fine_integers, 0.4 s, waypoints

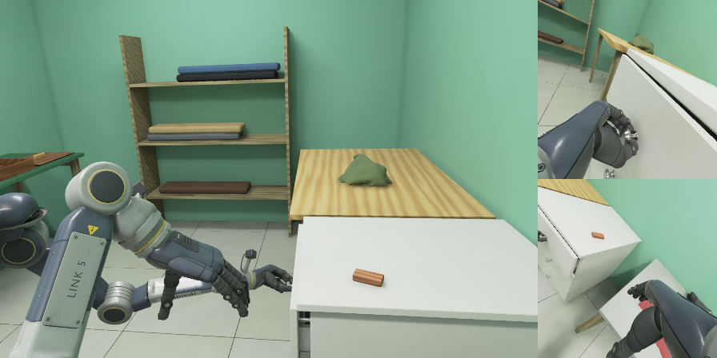R 503 -191 393, 0 0 -100, 100 0 0, 96, tips 15 -12 123, 21 106 124, 4 106 125, -13 107 122, -28 104 102. L 764 281 74, 82 -28 -50, -33 -94 0, 19, tips 17 -31 123, 22 -62 125, 3 -69 126, -12 -60 122, -28 -61 109. Base. Camera 521 -678 747, 18 94 -30, 98 -20 -4
50315,-19125,39348,-22202,-22193,14,9600,1492,-1202,12307,2112,10564,12424,394,10632,12533,-1256,10667,12163,-2816,10435,10223,76350,28114,7411,25524,-4334,14690,1933,1701,-3118,12349,2179,-6224,12474,345,-6879,12609,-1227,-5987,12165,-2762,-6140,10911,0,0,0

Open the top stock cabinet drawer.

50289,-19119,39361,-22217,-22198,1,9600,1492,-1200,12307,2112,10562,12425,393,10631,12533,-1256,10666,12164,-2816,10434,10224,72124,29821,7447,25519,-4266,14726,433,1783,-5713,11342,2029,-4733,11941,449,-5715,12236,-1230,-6059,12167,-2748,-6203,10914,-3,2,0
